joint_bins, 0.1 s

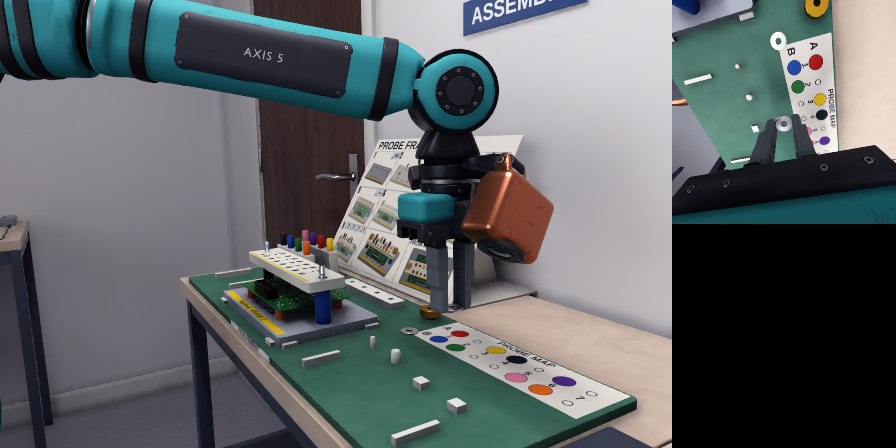R joints 31 1 101 0 77 63, 579 -313 86, 0 -1 -100, 100 -7 0, 22. Camera 178 -729 265, 51 84 -16, 85 -52 -3

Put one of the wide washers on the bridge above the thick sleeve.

122 122 132 128 130 134 0
